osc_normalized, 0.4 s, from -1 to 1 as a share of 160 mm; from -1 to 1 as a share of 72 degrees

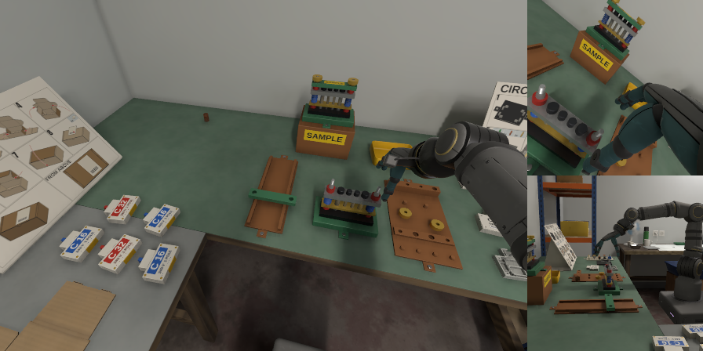R 469 11 953, 3 18 -98, 100 -1 3, 81, tips 13 -10 103, 17 89 104, 4 89 105. Base. Camera 20 178 1345, 71 17 -69, 23 -97 0

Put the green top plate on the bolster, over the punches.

[0.003, 0.089, 0.026, -0.007, -0.002, 0.000, -0.50, -0.004, 0.103, 0.007, -0.001, -0.079, 0.007, 0.000, -0.087, 0.000, 0.000, 0.000, 0.000]
